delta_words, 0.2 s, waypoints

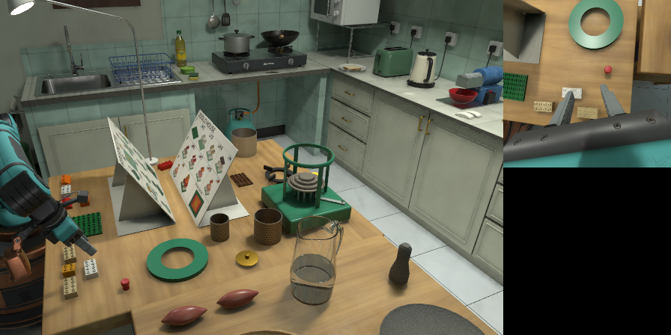R -428 670 823, 34 89 30, 65 0 -76, 48. Base. Camera 811, 0 47 88, 100 -1 0

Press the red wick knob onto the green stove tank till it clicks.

R right 39 down 24 near 28 ccw 3 B500500500
